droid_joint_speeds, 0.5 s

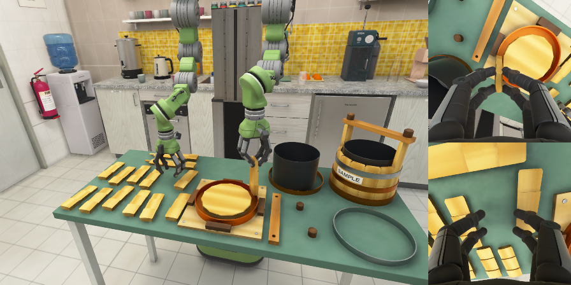R joints -5 -12 43 58 35 -108 -42, 468 -165 850, 0 0 -100, 15 99 0, 48, tips 18 -32 146, 18 32 146, -18 32 146, -18 -32 146. L joints -3 -6 62 45 135 126 -105, 529 176 972, 0 2 -100, 45 -89 -1, 7, tips 18 10 147, 18 -13 146, -18 -12 146, -18 11 146. Torso joints 848. Base. Camera 1228 248 1370, -87 -26 -43, -27 96 -4

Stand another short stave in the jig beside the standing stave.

[-0.16, -0.03, 0.03, 0.00, 0.00, 0.00, 0.13, 0.61, 0.000, 0.000, 0.000, 0.000, 0.000, 0.000, 0.000, 0.000, 0.000, 0.000, 0.000, 0.000, 0.00, 0.00, 0.00, 0.00, 0.00, 0.00, 0.00, 1.00, 0.000, 0.000, 0.000, 0.000, 0.000, 0.000, 0.000, 0.000, 0.000, 0.000, 0.000, 0.000, 0.000, 0.000, 0.000, 0.000]
